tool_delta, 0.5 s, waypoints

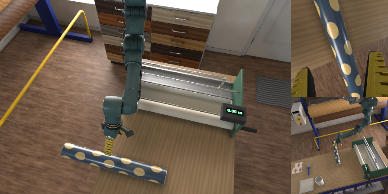R -145 882 328, -8 96 -27, -30 -28 -91, 92. Camera 1056, 0 84 55, 100 0 0

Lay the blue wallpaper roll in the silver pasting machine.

R490514536497502494500
